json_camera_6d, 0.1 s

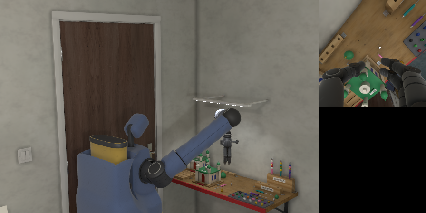R 498 399 2971, 1 99 17, -10 17 -98, 40, tips 0 -32 176, 15 31 178, -15 30 178. Base. Camera 1049, -1 -99 -16
{"arm": {"position": [0.498, 0.399, 2.971], "rotation": [0.995, 0.006, -0.097, -0.097, 0.165, -0.981], "gripper": 0.040, "thumb": [0.000, -0.032, 0.176], "index": [0.015, 0.031, 0.178], "middle": [-0.015, 0.030, 0.178]}, "base": [0.000, 0.000, 0.000]}

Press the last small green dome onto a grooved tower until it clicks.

{"arm": {"position": [0.534, 0.410, 2.940], "rotation": [0.979, 0.013, -0.202, -0.202, 0.156, -0.967], "gripper": 0.040, "thumb": [0.000, -0.032, 0.176], "index": [0.015, 0.031, 0.178], "middle": [-0.015, 0.031, 0.178]}, "base": [0.000, 0.000, 0.000]}
